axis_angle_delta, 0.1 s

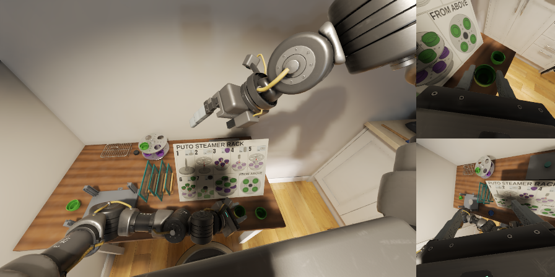R 394 -79 1301, 39 50 -77, 27 -86 -42, 110. L 275 -176 901, 24 -79 -57, -96 -29 0, 46. Base. Camera 129 -15 1536, 67 -12 -73, -18 -98 0

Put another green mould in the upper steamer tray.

right position: 0.0 0.0 0.0
left position: 1.3 1.8 4.6; rotation: 0.00 0.00 1.00 1.5; gripper: 4.5
